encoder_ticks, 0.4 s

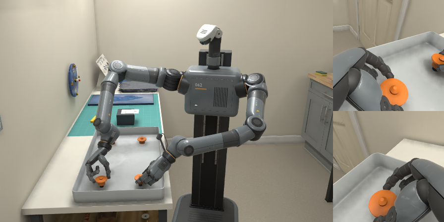R joints 80 93 -111 94 -138 17 -44, 603 -436 43, 50 45 -74, 57 -82 -10, 32, tips 17 10 124, 26 74 125, 6 44 70, -13 41 63. L joints 62 12 -62 65 -132 38 -102, 568 -258 42, -13 -68 -72, -99 8 11, 32, tips 16 -11 123, 26 -74 125, 6 -44 70, -13 -41 62. Torso joints 604. Base. Camera 1657 69 764, -92 -18 -34, -20 98 0
2964,3106,785,3123,480,2245,1547,32,17,10,124,26,74,125,6,44,70,-13,41,63,2751,2182,1343,2784,549,2477,886,32,16,-11,123,26,-74,125,6,-44,70,-13,-41,62,604,0,0,2048

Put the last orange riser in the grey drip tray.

2931,3095,810,3120,436,2249,1588,18,17,14,124,25,71,124,6,44,70,-13,41,63,2743,2174,1336,2766,546,2459,881,17,17,-14,123,26,-71,124,6,-44,70,-13,-41,62,604,0,0,2048
